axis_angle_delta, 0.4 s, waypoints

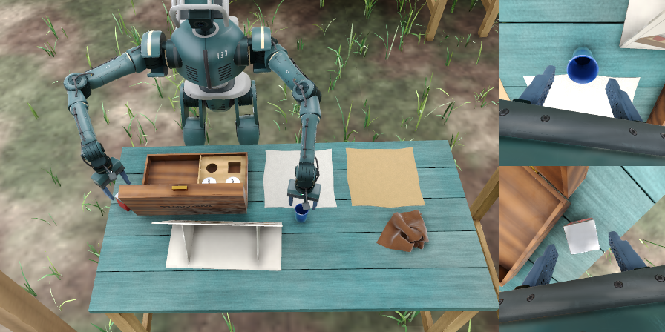R 531 -347 111, 14 19 -97, 80 -60 0, 74. L 618 343 109, -1 0 -100, -24 -97 0, 74. Base. Camera 1467 207 1558, -58 -3 -82, 1 100 -4

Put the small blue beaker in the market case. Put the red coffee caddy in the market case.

right position: 0.6 1.0 -5.7; rotation: 0.51 -0.86 0.10 0.3
left position: 0.2 -0.1 -5.7; rotation: 0.58 -0.81 0.03 0.4
base: 0.0 0.0 0.0
